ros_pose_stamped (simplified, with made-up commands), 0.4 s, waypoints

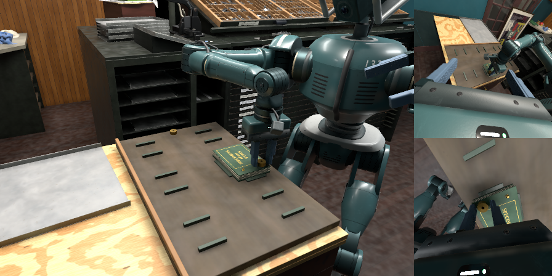R 413 -114 85, 1 0 -100, 77 -64 1, 32. L 438 106 336, 37 -83 -42, -88 -45 13, 110. Base. Camera 1039 117 490, -74 -48 -47, -55 84 2
right_pose: {position: {x: 0.4133, y: -0.1143, z: 0.0854}, orientation: {x: 0.905, y: 0.425, z: 0.004, w: 0.002}}
right_gripper: {position: 0.0316}
left_pose: {position: {x: 0.4385, y: 0.1059, z: 0.3357}, orientation: {x: 0.737, y: -0.410, z: 0.429, w: 0.324}}
left_gripper: {position: 0.1100}
base: {forward: 0.0000, left: 0.0000, turn_left: 0.000}

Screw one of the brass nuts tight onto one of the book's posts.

right_pose: {position: {x: 0.4133, y: -0.1139, z: 0.0852}, orientation: {x: 0.607, y: 0.795, z: 0.005, w: 0.002}}
left_pose: {position: {x: 0.4385, y: 0.1059, z: 0.3356}, orientation: {x: 0.737, y: -0.410, z: 0.429, w: 0.324}}
base: {forward: -0.0001, left: 0.0001, turn_left: 0.000}
